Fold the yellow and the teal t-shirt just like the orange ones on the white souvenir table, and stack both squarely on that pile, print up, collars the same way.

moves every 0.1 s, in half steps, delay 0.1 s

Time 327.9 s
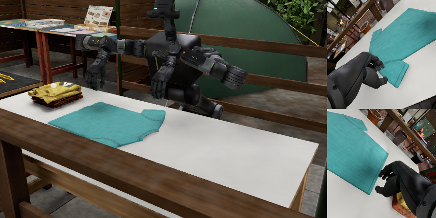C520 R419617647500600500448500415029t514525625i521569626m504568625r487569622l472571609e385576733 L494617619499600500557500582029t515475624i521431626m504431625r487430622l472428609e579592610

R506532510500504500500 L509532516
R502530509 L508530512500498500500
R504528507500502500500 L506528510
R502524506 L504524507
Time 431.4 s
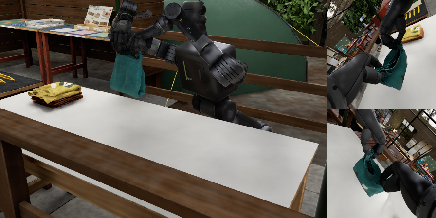C520 R455564613497598480485480403000t511549620i517558625m503561627r488553622l473555609e435558714 L473564591479598500598521502002t513457622i518440625m504440625r487446622l473445609e554565549

B503460512
B504455514
B504450515
B504445517
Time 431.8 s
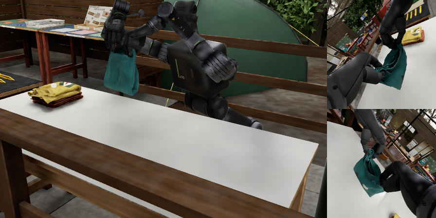C520 R446564623498598479489479403000t511549620i517558625m503561627r488553622l473555609e421558722 L464564601479598499598521506002t513457622i518440625m504440625r487446622l473445609e547565562

B505439519
B505435520
B505432520
Lt507469482 B506430521
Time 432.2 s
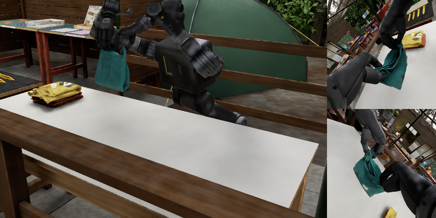C520 R434564634499598480493479402000t511549620i517558625m503561627r488553622l473555609e407558731 L453564612479598498597521510002t513457622i518440625m504440625r487446622l473445609e539565576

B507428522
B507426523
B506424523
B506424523
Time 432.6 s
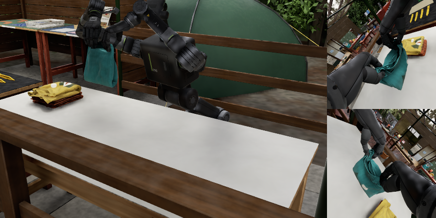C520 R414564649500598479500479402000t511549620i517558625m503561627r488553622l473555609e377558746 L435564629479598496596521517002t514457622i517440625m504440625r487446622l473445609e521565601

B506424523
B507425523
B506428522
B506431521
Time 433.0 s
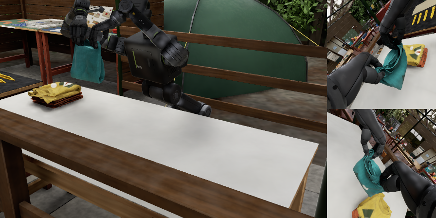C520 R398564662502598479506479402000t511549620i517558625m503561627r488553622l473555609e358558754 L420564643479598495595521523002t514457622i517440625m504440625r487446622l473445609e509565617

B506433521
B505437520
B505441518
B504445517
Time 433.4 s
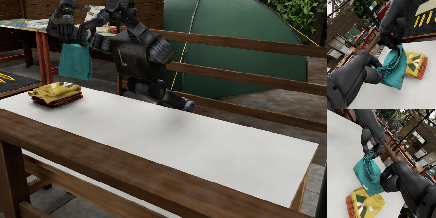C520 R380564672503598480512479403000t511549620i517558625m503561627r488553622l473555609e335558762 L403564655480598494594521528002t514457622i517440625m504440625r487446622l473445609e494565635

B504451515
B503456514
B503462511
B502468510
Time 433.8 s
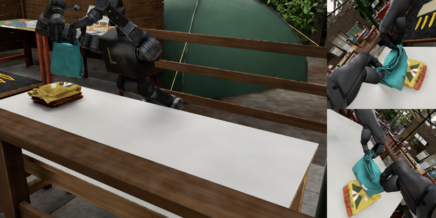C520 R365564680504598480517479404000t511549620i517558625m503561627r488553622l473555609e315558769 L389564664480598493592521533002t514457622i517440625m504440625r487446622l473445609e480565650

B502474508
B501482506
B501488503
hold
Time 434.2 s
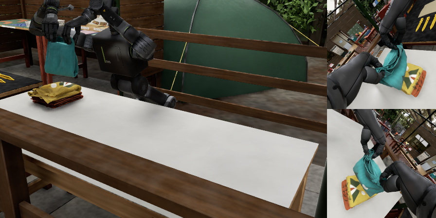C520 R359564683505598480519479404000t511549620i517558625m503561627r488553622l473555609e308558770 L383564668480598492591521535002t514457622i517440625m504440625r487446622l473445609e476565654

hold
hold
hold
hold
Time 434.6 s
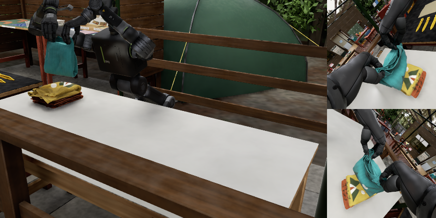C520 R358564684504598480519479404000t511549620i517558625m503561627r488553622l473555609e307558771 L383564668480598492591521535002t514457622i517440625m504440625r487446622l473445609e475565655

hold
hold
hold
hold
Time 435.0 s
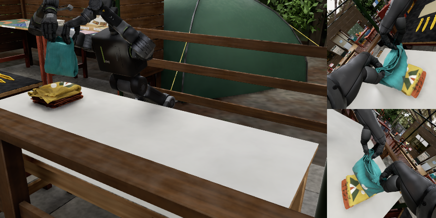C520 R358564684504598480519479404000t511549620i517558625m503561627r488553622l473555609e307558771 L382564668480598492591521535002t514457622i517440625m504440625r487446622l473445609e475565655

hold
R503498503 L503498503
R508498512500502500500 L506500510500502500500
R514500522500504500500 L512500516500504500500
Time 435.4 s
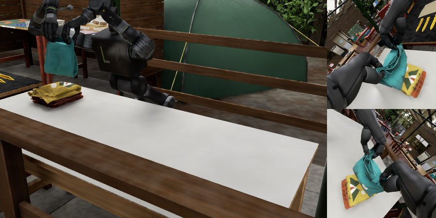C520 R359564684504598480518479404000t511549620i517558625m503561627r488553622l473555609e307558771 L383564669480598492591521534002t514457622i517440625m504440625r487446622l473445609e475565655

R518502530500506500500 L515502524500506500500
R520504533500506500500 L517504525500506500500
R520506533500506500500 L518506527500506500500
R520508533498508501500 L517508525500506500500
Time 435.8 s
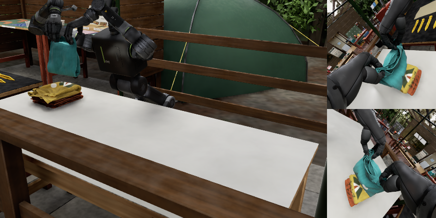C520 R362565689504598480515479403000t511549620i517558625m503561627r488553622l473555609e307557773 L385565673480598493593521531002t514457622i517440625m504440625r487446622l473445609e476566654

R522510534500508503500 L518510527500506500500
R522512534501506502500 L515512527500506500500
R519514531502506499500 L515514524502506499500
R516516528500506500500 L514516522500506497500
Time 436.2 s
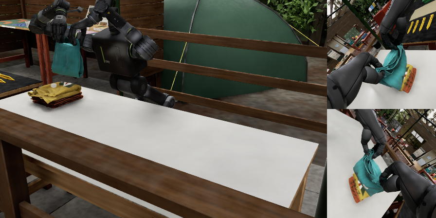C520 R366568696502598479510479403000t511549620i517558625m503561627r488553622l473555609e306556776 L388567678479598494594522527002t514457622i517440625m504440625r487446622l473445609e479568654

R514518525500506500500 L514518519500506497500
R514520522500504500500e501496510 L513520518500506500500
R514524519500504500500 L512524516500504500500
R513524518501504502500l500499500 L510524515500504500500
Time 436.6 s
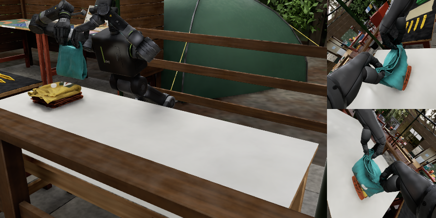C520 R369572700502598479506479402000t511549620i517558625m503561627r488553622l473555609e306556778 L391572682480598495595521523002t514457622i517440625m504440625r487446622l473445609e481570654

R510526518503504500500 L508526512
R509528516 L508528512502502499500
R508528512502502499500 L506528510500502497500
R506526510 L505526509
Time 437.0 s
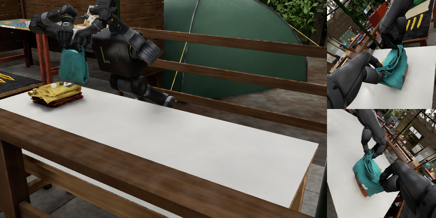C520 R371578703501598480504480402000t511549620i517558625m503561627r488553622l473554609e305557779 L392578684481598496596520521002t514457622i517440625m504440625r487446622l473445609e483573653

R505524509501502502500 L502524506499502498500
R504522507501502502500 L504520505
R503512503 L503510503
R501504502 L503502503500500500500
